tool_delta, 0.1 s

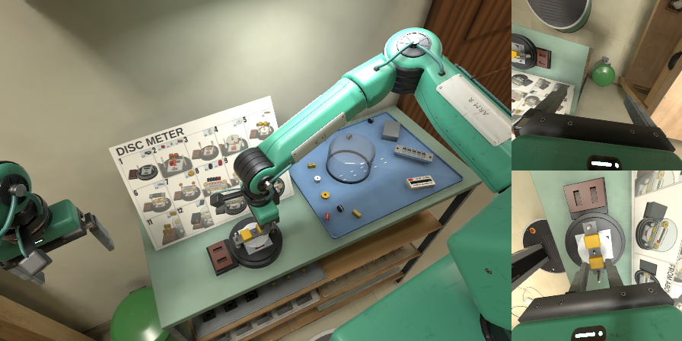R -32 677 395, 0 100 0, -42 0 91, 33. L -353 492 228, 1 100 0, -88 1 -48, 110. Base. Camera 763, -5 76 64, 100 7 0

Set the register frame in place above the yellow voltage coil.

R467502485500500506513 L500500500 B500500500
